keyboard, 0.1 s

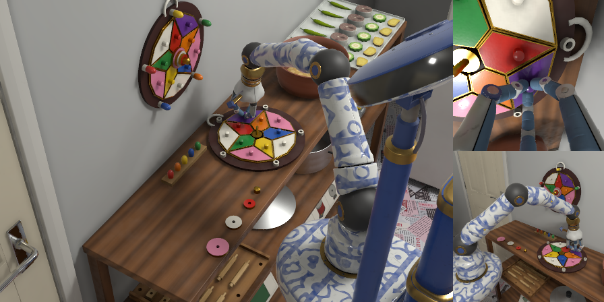R 61 1304 1587, -8 98 18, -37 -19 91, 7, tips 0 -9 146, 11 6 146, -12 6 146. Base. Camera 2179, 0 68 73, 100 0 0

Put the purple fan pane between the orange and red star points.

> r1 z3 thumb 0 -3 1 index 4 2 1 middle -4 2 1
